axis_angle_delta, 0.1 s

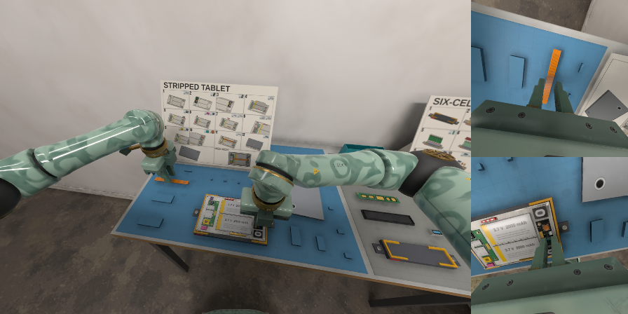R 364 -69 860, 1 0 -100, -16 -99 0, 9. L 524 229 855, 0 -1 -100, 99 -15 0, 21. Base. Head 0 45. Camera 184 0 1290, 71 0 -71, 0 -100 0

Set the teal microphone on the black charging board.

right position: 0.0 -0.1 -0.2; rotation: 0.00 0.35 0.93 0.8; gripper: 0.7
base: 0.0 0.0 0.0
head: -0.1 0.0
